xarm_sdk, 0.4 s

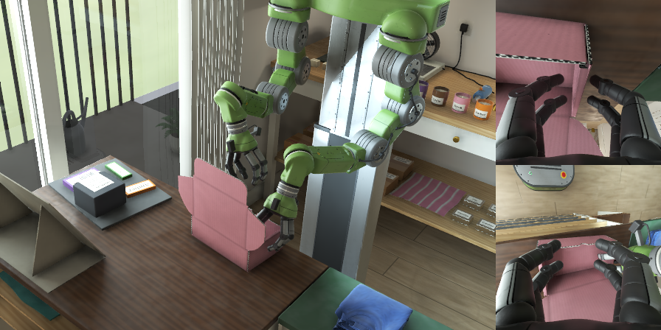R 451 -46 1042, 1 34 -94, 2 94 34, 50, tips 19 -33 146, 18 33 147, -18 33 147, -18 -33 147. L 557 109 939, 48 0 -88, 0 100 0, 37, tips 18 24 146, 18 -29 146, -18 -25 146, -18 22 146. Base. Camera 1646 827 1968, -69 -51 -51, -62 79 5
right.set_servo_cartesian([451.0, -45.6, 1042.1, 159.9, 0.0, 178.5])
right.set_gripper_position(334)
right.move_thumb(18.6, -32.6, 146.3)
right.move_index(18.4, 33.0, 146.7)
right.move_middle(-18.4, 32.6, 146.8)
right.move_ring(-18.4, -33.2, 146.6)
left.set_servo_cartesian([557.0, 109.0, 938.8, -179.9, 28.9, 179.9])
left.set_gripper_position(247)
left.move_thumb(18.2, 23.7, 145.7)
left.move_index(18.4, -29.0, 145.8)
left.move_middle(-18.4, -25.5, 145.8)
left.move_ring(-18.4, 22.5, 145.8)
base.move(0.0, 0.0, 0.0)

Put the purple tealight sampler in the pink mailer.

right.set_servo_cartesian([452.4, -45.6, 1041.3, 159.8, 0.0, 178.5])
right.set_gripper_position(335)
right.move_thumb(18.6, -32.7, 146.3)
right.move_index(18.4, 33.5, 146.9)
right.move_middle(-18.4, 32.9, 146.9)
right.move_ring(-18.4, -33.6, 146.5)
left.set_servo_cartesian([554.4, 109.6, 990.5, -180.2, 9.1, 179.8])
left.set_gripper_position(227)
left.move_thumb(18.1, 24.1, 145.6)
left.move_index(18.4, -24.7, 146.7)
left.move_middle(-18.4, -25.4, 146.9)
left.move_ring(-18.4, 24.6, 146.5)
